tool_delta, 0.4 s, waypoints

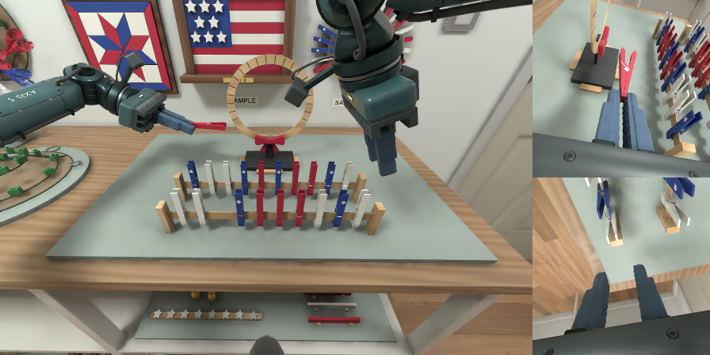R 167 167 270, 40 91 0, 1 -1 100, 28. L -172 200 460, 91 42 -1, -2 1 -100, 6. Base. Camera 1185, 0 60 80, 100 0 0

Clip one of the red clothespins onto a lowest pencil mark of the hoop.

R512500510500500500500 L467465509500535500494 B500500500
